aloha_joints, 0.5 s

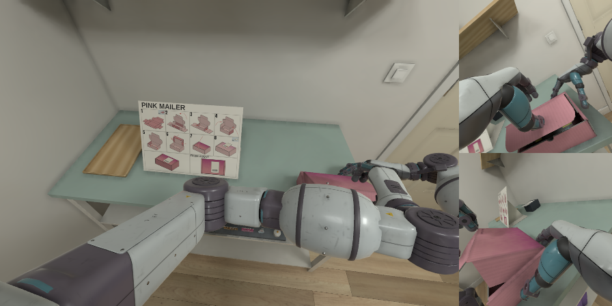R joints 51 52 -34 58 124 -86 -35, 631 -443 854, -50 65 -58, 79 61 0, 119, tips 22 -13 152, 30 129 154, 5 130 155. L joints 70 -10 -87 101 -11 -108 82, 527 -360 981, 42 -2 -91, -91 3 -42, 50, tips 22 -23 153, 30 -93 155, 6 -93 154. Torso joints 511. Base. Head 6 47. Camera 173 8 1482, 68 7 -73, 10 -99 0
[1.227, -0.177, -1.512, 1.763, -0.196, -1.891, 1.426, 0.42, 0.022, -0.023, 0.153, 0.030, -0.093, 0.155, 0.006, -0.093, 0.154, 0.892, 0.912, -0.597, 1.007, 2.158, -1.509, -0.614, 1.00, 0.022, -0.013, 0.152, 0.030, 0.129, 0.154, 0.005, 0.130, 0.155, 0.511, 0.000, 0.000, 0.000, 0.101, 0.818]

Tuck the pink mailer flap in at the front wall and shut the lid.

[1.210, -0.176, -1.528, 1.759, -0.212, -1.887, 1.437, 0.42, 0.022, -0.023, 0.153, 0.030, -0.093, 0.155, 0.006, -0.092, 0.154, 0.892, 0.912, -0.597, 1.006, 2.158, -1.509, -0.615, 1.00, 0.022, -0.014, 0.153, 0.030, 0.129, 0.154, 0.005, 0.130, 0.155, 0.511, 0.000, 0.000, 0.000, 0.101, 0.818]
